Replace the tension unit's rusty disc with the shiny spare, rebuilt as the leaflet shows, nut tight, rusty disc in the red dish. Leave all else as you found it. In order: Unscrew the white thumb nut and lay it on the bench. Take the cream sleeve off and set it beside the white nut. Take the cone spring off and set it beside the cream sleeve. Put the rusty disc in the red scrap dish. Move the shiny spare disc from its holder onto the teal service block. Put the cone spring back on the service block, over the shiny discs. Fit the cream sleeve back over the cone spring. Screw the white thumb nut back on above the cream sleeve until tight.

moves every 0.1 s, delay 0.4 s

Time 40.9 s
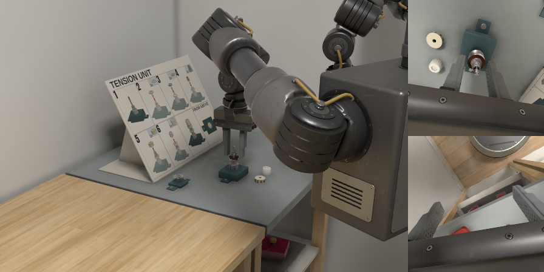C519 R587612585514599498426509433110e618523630 L522642623500600500411500546027e510550565

L500478500500500500497
L500473499
L502475496
L505483488
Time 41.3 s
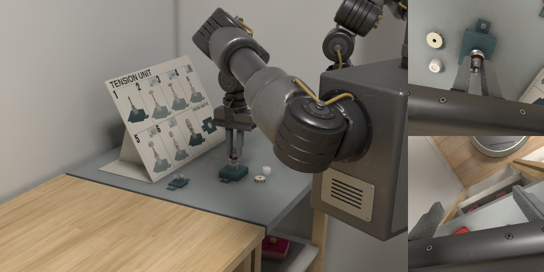C519 R587612585514599498426509433110e618523630 L522641623500600500411500546017e510550565

L509493480
L513506470e480493488
L516518464e478500489
L515529465
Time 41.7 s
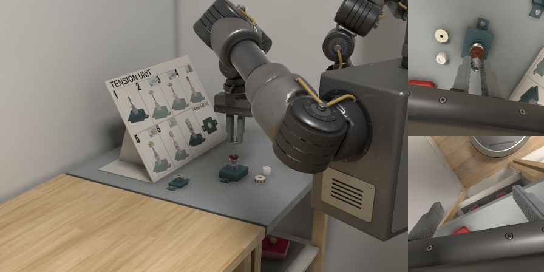C519 R587612585514599498426509433110e618523630 L523631622500600500411500546017e511544563

L513537471
L509541481
L505541489
L502533495
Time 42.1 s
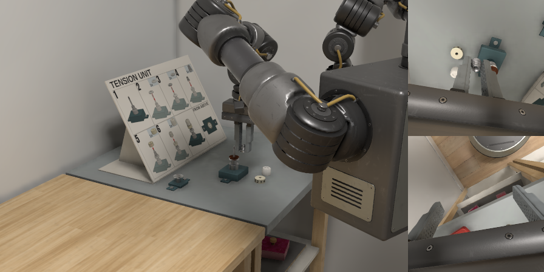C519 R587612585514599498426509433110e618523630 L528635609500600500411500546017e503541558

L501523498
L501512499
L500505500500500500517
hold
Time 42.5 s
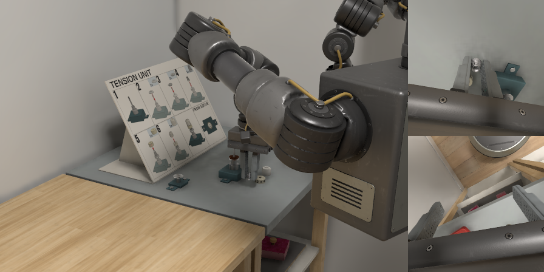C519 R587612585514599498426509433110e618523630 L531651602500600500411500546017e498551559

L500500500
hold
hold
hold
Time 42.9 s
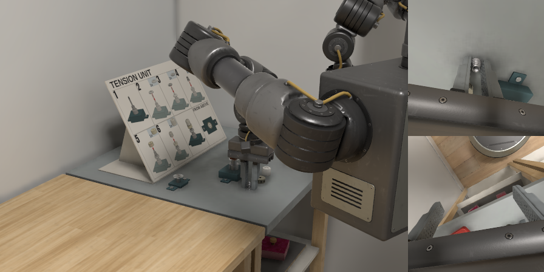C519 R587612585514599498426509433110e618523630 L532656602500600500411500546023e498556560

L500486500500500500506e501487497
L500472501e502476494
L497459507
L494453514
L488455525
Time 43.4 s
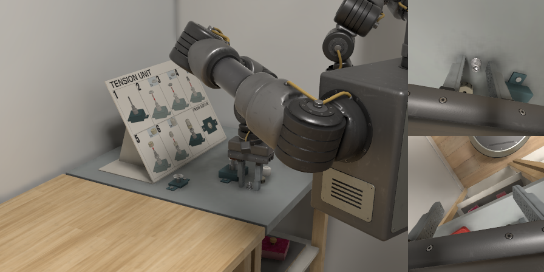C519 R587612585514599498426509433110e618523630 L532656602500600500411500546040e498556560

L485463535
L483476539
L484489538
L488505525
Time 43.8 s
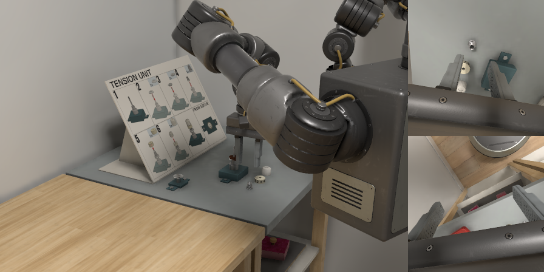C519 R587612585514599498426509433110e618523630 L530638606500600500411500546040e499545558

L494516512
L497523503e501512505
L499524501
L500523500
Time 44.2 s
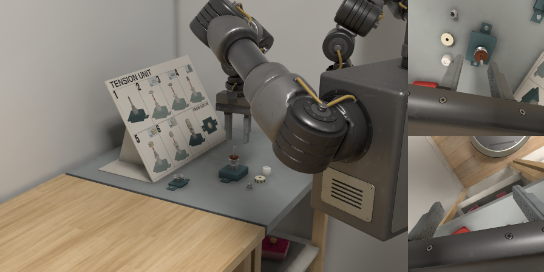C519 R587612585514599498426509433110e618523630 L523630621500600499411501546040e509542561

L501519500
L500511500
hold
hold
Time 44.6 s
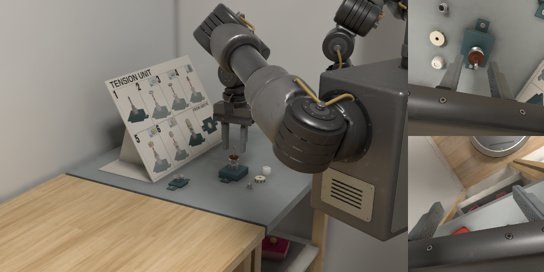C519 R587612585514599498426509433110e618523630 L522639623500600500411501546040e511548564

L500500499
L500500499500500500485
hold
L500500500
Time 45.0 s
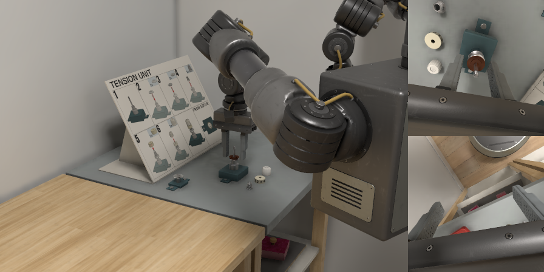C519 R587612585514599498426509433110e618523630 L522643623500600500411500546040e510552565

hold
L500498500
L500491500
L500483500500500500497
L500477500
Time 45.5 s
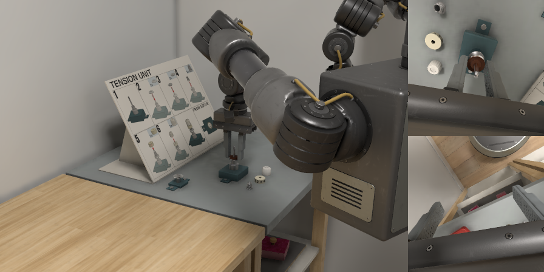C519 R587612585514599498426509433110e618523630 L522643623500600500411500546028e510551565

L501475499
L501476500
L503480502501501500500
L518489510505505498500
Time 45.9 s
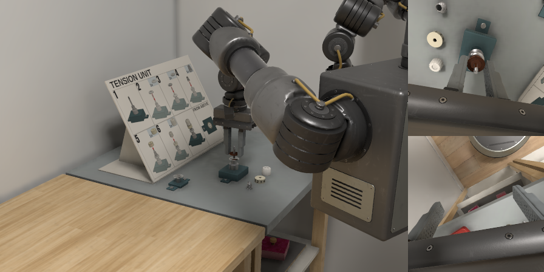C519 R587612585514599498426509433110e618523630 L522640623500600500411500546027e510549564

L536496519509508496500
L546504524510510494500
L548509524511510493500e507510507
L548513522511509493500e505513506
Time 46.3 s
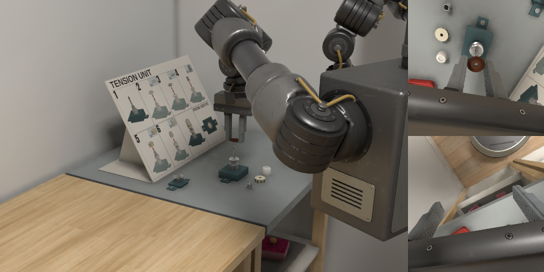C519 R587612585514599498426509433110e618523630 L522631623500600500411500546027e512544563

L546515520511507492500e504516507
L547516518510506491500
L547515517510505491500
L548515517511503490500
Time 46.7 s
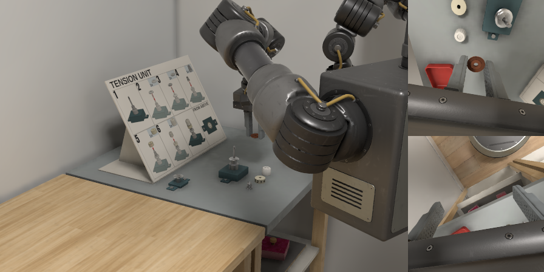C519 R587612585514599498426509433110e618523630 L540631632509599513418499558027e514546565

L545514515510502491500
L528509509506501494500
L510503503
hold
